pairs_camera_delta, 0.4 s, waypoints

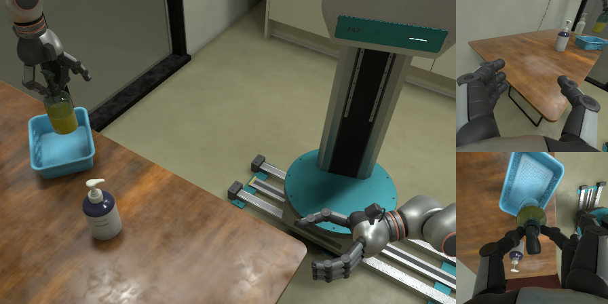R -406 -150 1026, 1 70 71, 64 -55 53, 21, tips 0 -20 144, 23 77 145, 0 19 146, -23 77 145. L 168 185 874, -97 24 2, -16 -71 69, 90, tips 0 55 145, 23 -52 147, 0 -53 146, -23 -53 146. Base. Camera 871, 0 -69 -72

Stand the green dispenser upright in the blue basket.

R: position x=-38 y=+1 z=+37 rotation rx=+0.0 ry=+1.6 rz=+2.3 grip=-15 thumb thumb_x=+0 thumb_y=+24 thumb_z=-11 index index_x=+0 index_y=+0 index_z=+0 middle middle_x=+0 middle_y=-38 middle_z=-21 ring ring_x=+0 ring_y=+0 ring_z=+0 | L: position x=+0 y=+0 z=+0 grip=+1 thumb thumb_x=+0 thumb_y=+1 thumb_z=+0 index index_x=+0 index_y=+0 index_z=+0 middle middle_x=+0 middle_y=-1 middle_z=+1 ring ring_x=+0 ring_y=-1 ring_z=+1
